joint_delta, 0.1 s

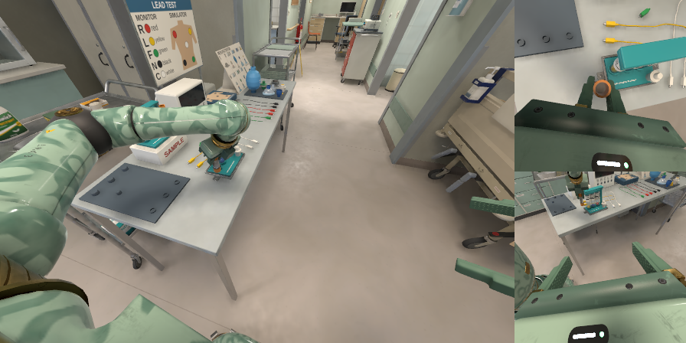R joints 25 44 17 135 -111 100 -61, 416 -215 256, 37 82 -45, 93 -32 17, 110. L joints 96 50 -88 107 115 -140 0, 531 336 126, 14 49 -86, 96 -28 -1, 22. Torso joints 238. Base. Camera 185 32 495, 66 28 -70, 39 -92 0

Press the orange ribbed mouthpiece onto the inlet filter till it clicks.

R500500500500501500499500 L496412524355471509438478 B500500500
